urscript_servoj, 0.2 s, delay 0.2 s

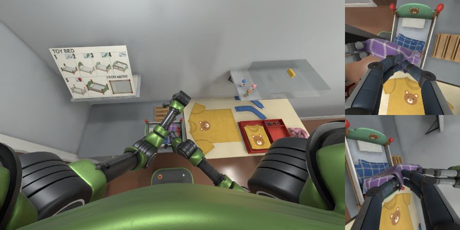R joints -41 -28 119 5 -66 31, 377 -6 272, 81 33 -48, 55 -15 82, 0, tips 0 -8 146, 12 5 147, -12 6 148. L joints -36 20 80 -25 -90 -149, 492 -17 276, -31 26 -92, 95 9 -30, 0, tips 0 4 147, 12 -7 148, -12 -8 147. Torso joints 836. Base. Camera 97 -5 1063, 47 -3 -88, -6 -100 0
servoj([-0.7157, -0.4834, 2.0778, 0.0902, -1.1492, 0.5430]) # right
rq_move(255) # right
set_thumb([0.000, -0.008, 0.146]) # right
set_index([0.012, 0.005, 0.147]) # right
set_middle([-0.012, 0.006, 0.148]) # right
servoj([-0.6310, 0.3563, 1.3893, -0.4415, -1.5736, -2.6035]) # left
rq_move(255) # left
set_thumb([0.000, 0.004, 0.147]) # left
set_index([0.012, -0.007, 0.148]) # left
set_middle([-0.012, -0.008, 0.147]) # left
set_torso([0.836])
set_base([0.000, 0.000, 0.0000])

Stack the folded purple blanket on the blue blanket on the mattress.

servoj([-0.7685, -0.4380, 1.9691, 0.0691, -1.0820, 0.5943]) # right
set_thumb([0.000, 0.010, 0.137]) # right
set_index([0.012, -0.008, 0.141]) # right
set_middle([-0.012, -0.009, 0.140]) # right
servoj([-0.5954, 0.3261, 1.3536, -0.4366, -1.4977, -2.6071]) # left
set_thumb([0.000, -0.015, 0.136]) # left
set_index([0.012, 0.009, 0.140]) # left
set_middle([-0.012, 0.007, 0.140]) # left
set_base([0.000, 0.000, -0.0002])
